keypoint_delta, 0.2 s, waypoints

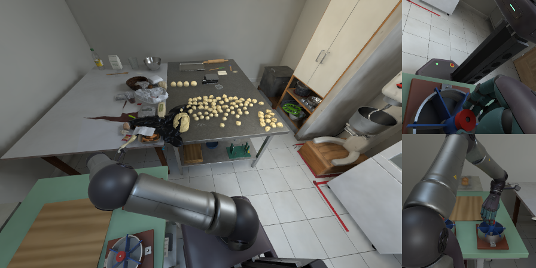R -325 705 266, 0 100 1, 92 0 -38, 28, tips 14 25 124, 21 69 125, 3 67 125, -13 63 122, -27 66 110. Base. Camera 811, 0 74 67, 100 0 0

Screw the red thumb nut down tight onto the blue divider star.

R500500500489500505511500493t501493500i500505500m501507500r500510500l500509500 B500500500
